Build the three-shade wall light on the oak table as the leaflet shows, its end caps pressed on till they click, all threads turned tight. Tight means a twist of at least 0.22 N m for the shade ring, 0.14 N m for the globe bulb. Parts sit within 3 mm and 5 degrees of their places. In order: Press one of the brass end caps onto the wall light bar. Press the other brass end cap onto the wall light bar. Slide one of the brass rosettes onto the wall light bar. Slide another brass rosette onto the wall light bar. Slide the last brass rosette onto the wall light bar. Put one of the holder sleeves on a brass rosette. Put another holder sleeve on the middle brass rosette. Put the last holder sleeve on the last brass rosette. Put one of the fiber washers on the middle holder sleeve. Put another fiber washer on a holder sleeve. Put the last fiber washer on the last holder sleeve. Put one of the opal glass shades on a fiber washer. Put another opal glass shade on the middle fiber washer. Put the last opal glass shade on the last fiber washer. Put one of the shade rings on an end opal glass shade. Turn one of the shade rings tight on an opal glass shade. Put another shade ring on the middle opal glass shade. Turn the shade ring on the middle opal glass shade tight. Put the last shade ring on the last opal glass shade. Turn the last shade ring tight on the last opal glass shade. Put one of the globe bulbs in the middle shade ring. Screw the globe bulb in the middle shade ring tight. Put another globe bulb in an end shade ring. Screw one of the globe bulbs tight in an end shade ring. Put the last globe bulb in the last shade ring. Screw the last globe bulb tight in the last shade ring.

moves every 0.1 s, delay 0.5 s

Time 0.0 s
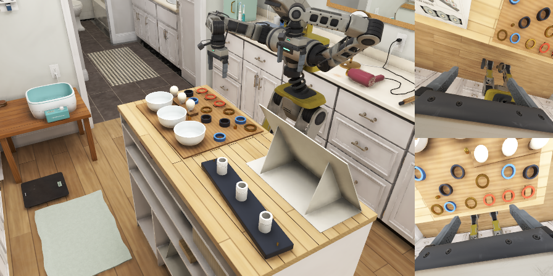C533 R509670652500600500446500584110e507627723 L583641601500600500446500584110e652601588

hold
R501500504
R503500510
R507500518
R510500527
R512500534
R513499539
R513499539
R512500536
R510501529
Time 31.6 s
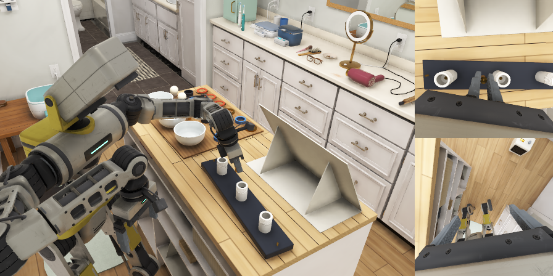C533 R457670402500600500457500410110e405629354 L527693492530595507520501402015e493666556

L522501448499512500500
L524501449499512500500
L525502449499511500500
L524506452499510500500
L521514458499509499500
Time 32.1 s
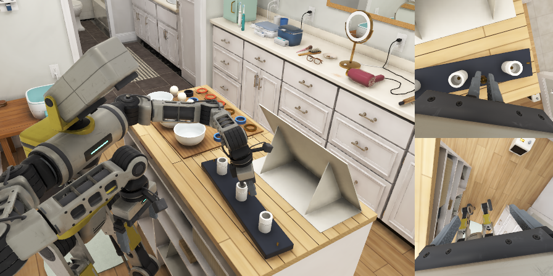C533 R457670402500600500457500410110e405629354 L536693462531595501499501400015e502659533

L517519469499507499500
L511521482499504500500
L505517492
L502510498
hold
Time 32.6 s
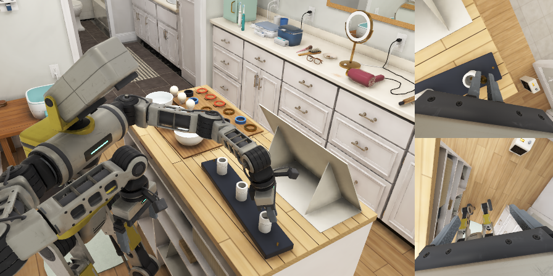C533 R457670402500600500457500410110e405629354 L549694435530595495479501402015e501654504

hold
hold
hold
hold
hold
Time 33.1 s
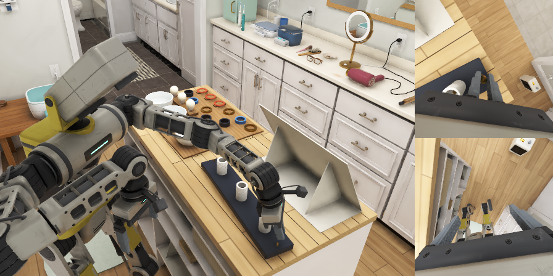C533 R457670402500600500457500410110e405630354 L553702428530595492474500403015e497655492

L500512501
L500523502
L500523502
L500515500
L500510500
L500509500
L500507500
L500507500
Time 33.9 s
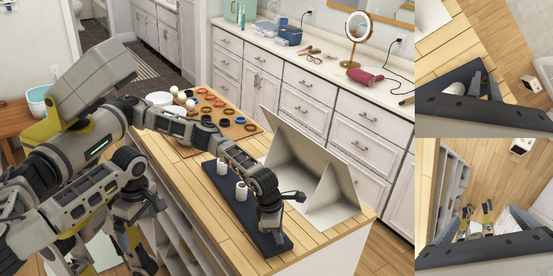C533 R457670402500600500457500410110e405630354 L553708429530595492474500403015e497658493

hold
hold
hold
L500502501
L500499501
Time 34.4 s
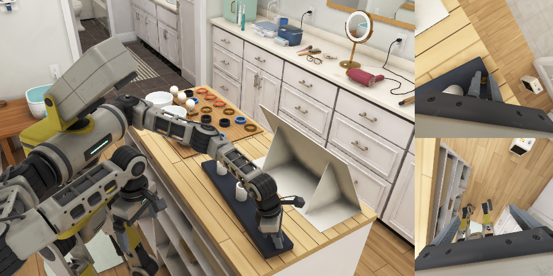C533 R457670402500600500457500410110e405629354 L553712428530595492474500403015e496660493

L500498501
hold
hold
L500498500500500500511
hold
hold
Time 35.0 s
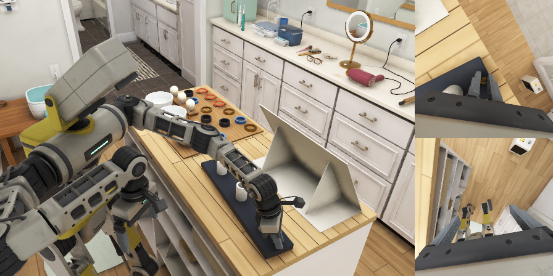C533 R457670402500600500457500410110e405630354 L553712428530595492474500403015e496660493

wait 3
L499488500
L499475501
L499465503
L497462507500499501514
L492471521500497501500e509495525
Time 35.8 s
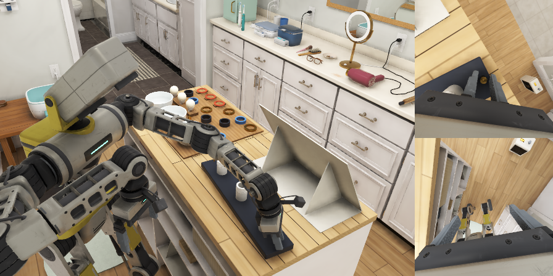C533 R457670402500600500457500410110e405629354 L553711428530595492474500403026e496660493

L486485536501494502500
L483496548501492503500
L480500552501492504500
L479502553501491504500
L479502553501491504500
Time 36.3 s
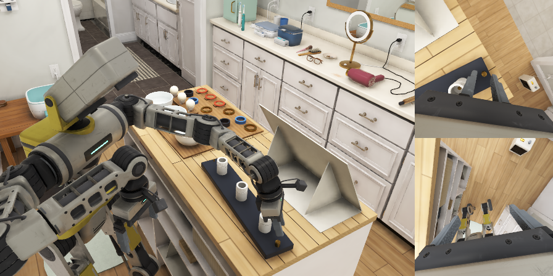C533 R457670402500600500457500410110e405630354 L551696431530595492475500403040e498654495

L478502554500491504500
L478501554500491504500
L479501553501491504500
L479501553501491504500
L478502553500492505500
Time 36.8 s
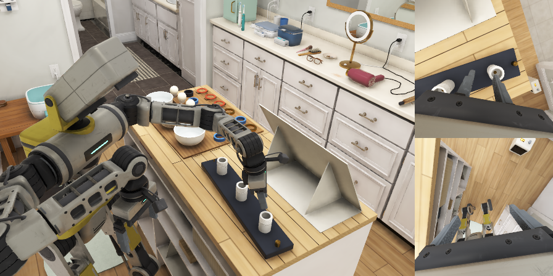C533 R457670402500600500457500410110e405630354 L542694457526597497489500401040e503657521

L479502553500492505500
L479502553500491504500
L478501553500491504500
L478500553500491504500
L479501553500491504500
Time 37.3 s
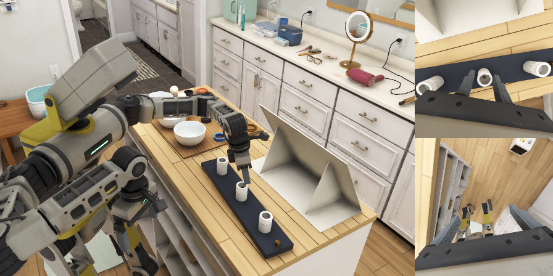C533 R457670402500600500457500410110e405630354 L530694486520598501506500400040e497659548

L479501552499491504500
L479500552499491504500
L479500552499492503500
L479500552499492503500
L479500552499491504500
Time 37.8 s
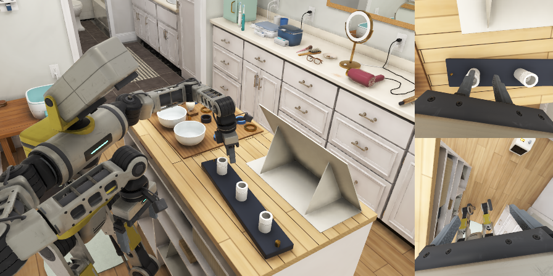C533 R457670402500600500457500410110e405630354 L519694514513599503522500402040e482655574

L479500552499491504500
L480500552499492503500e452485508
L479500551499492503500
L479500551499491503500
L480500552499491503500
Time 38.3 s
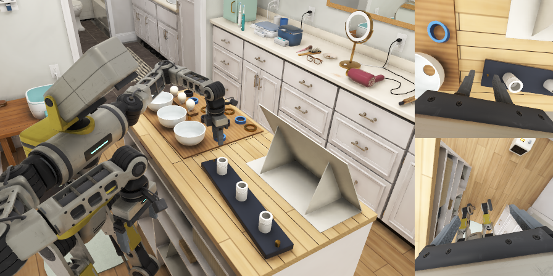C533 R457670402500600500457500410110e405630354 L507694543507600502537500407040e455644591

L480500552498491503500
L479500551498492503500
L479500551499492503500e479498497
L480500551499491503500e484501498
L480500551499491503500e488500498
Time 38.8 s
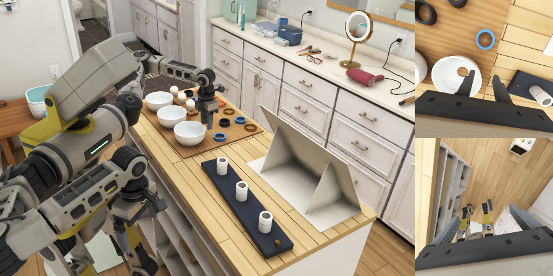C533 R457670402500600500457500410110e405629354 L496694571501600500552500415040e430635595

L480500551498492502500e493501499
L481500549498492502500e497503500
L483501544499492502500
L487503533500494502500
L492503522500497501500
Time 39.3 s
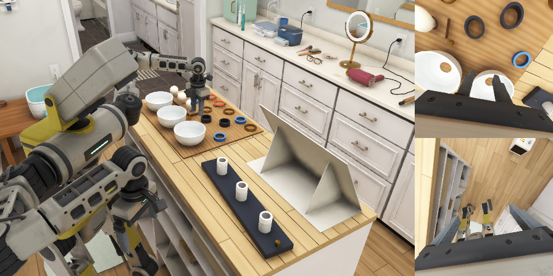C533 R457670402500600500457500410110e405629354 L485694599496600496565500424040e416632594

L496502510500499501500
L499501503
hold
hold
hold
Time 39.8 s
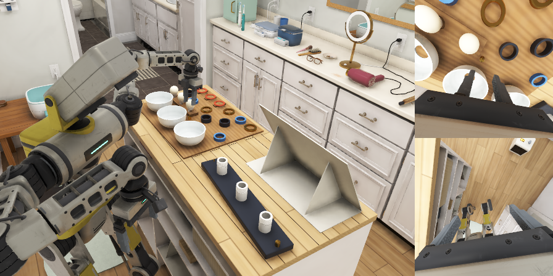C533 R457670402500600500457500410110e405629354 L476695622494599492575500433040e415634594

L500510499500503500500
L500520498500507500500
L500525499
L500526500
L500526500
L500526500
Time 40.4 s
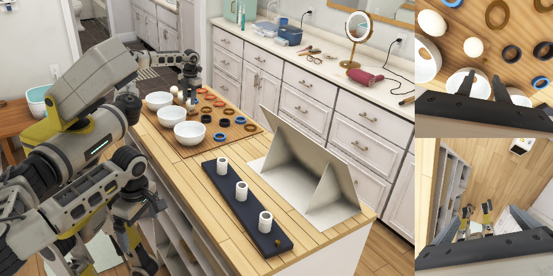C533 R457670402500600500457500410110e405629354 L476696624493599492575500433040e416634594

L500524500
L500521500e503510502
L500512500
L500504500
hold
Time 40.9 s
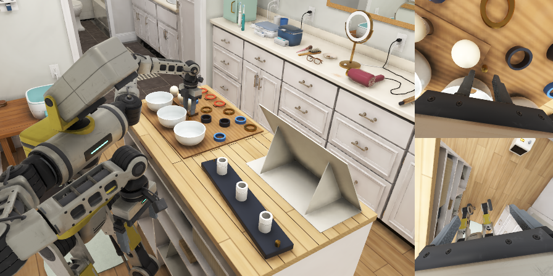C533 R457670402500600500457500410110e405629354 L476710623492599493571500429040e417637595

L500500500500501500467
hold
L500500500500500500500
hold
hold
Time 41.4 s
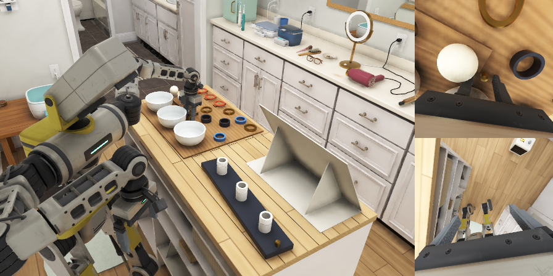C533 R457670402500600500457500410110e405629354 L475717623492599493571500429040e418641595

hold
L500488500
L500475499
L500464498
L502459495
L506466483
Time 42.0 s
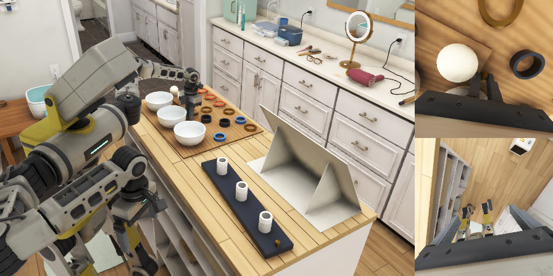C533 R457670402500600500457500410110e405629354 L475717623492599493570500429015e418641595

L510479469e496494498
L514490457
L516497451
L517500448
L517501448
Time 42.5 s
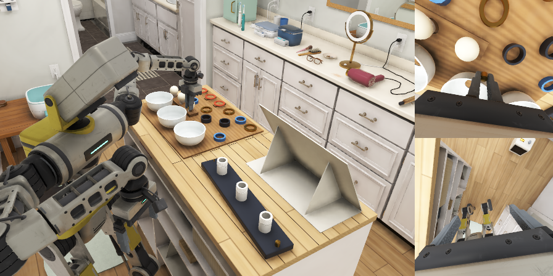C533 R457670402500600500457500410110e405629354 L476701621493599493570500429015e416635594

L517500448
L517500448e519504503
L517500448e522508504
L517500448
L517502448
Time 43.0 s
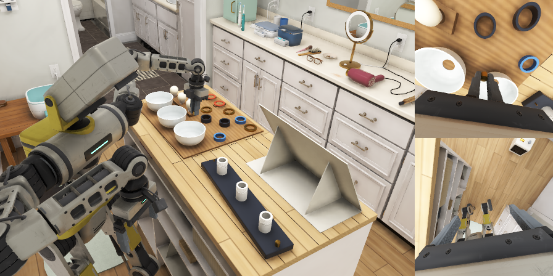C533 R457670402500600500457500410110e405629354 L484697596492599493570501429015e416632594

L516504448
L516507449
L516510450
L516510452
L514509457
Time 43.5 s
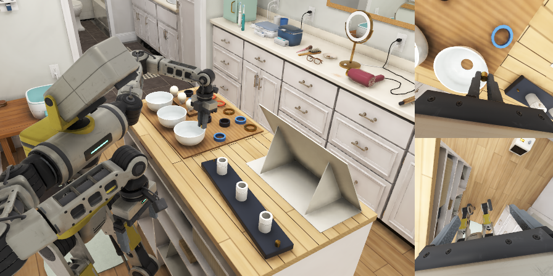C533 R457670402500600500457500410110e405629354 L493697568492599493570500429015e428634595

L510507467
L507505478
L504502490
hold
L500500500
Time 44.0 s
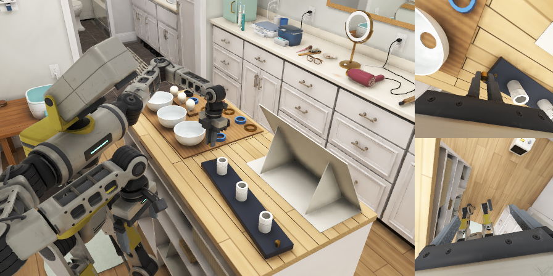C533 R457670402500600500457500410110e405629354 L502701541492599493570500429015e450641593

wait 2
L500511500
L499520500
L499520500
L500514500
L500510500
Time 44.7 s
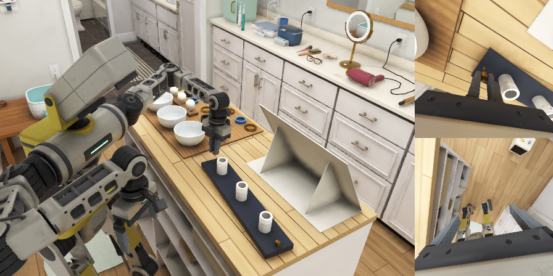C533 R457670402500600500457500410110e405629354 L504703533493599493570500429015e459646590

L500508500
L500507500
L500506500
L500507500
hold
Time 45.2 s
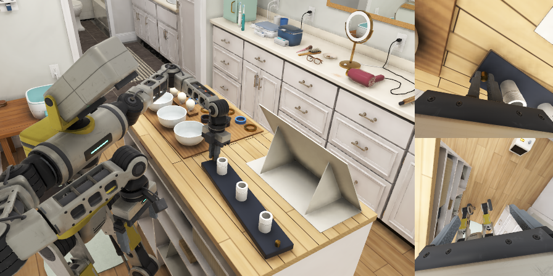C533 R457670402500600500457500410110e405629354 L504711533492599493570500429015e460646589

hold
L500502501
L500499501
L500498501
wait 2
L500498500500500500511
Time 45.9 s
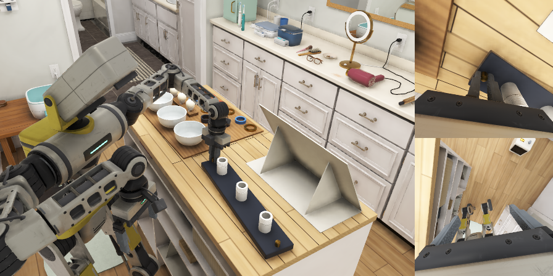C533 R457670402500600500457500410110e405629354 L504713533493599493570500429015e460646589

hold
hold
hold
hold
hold
L500488500
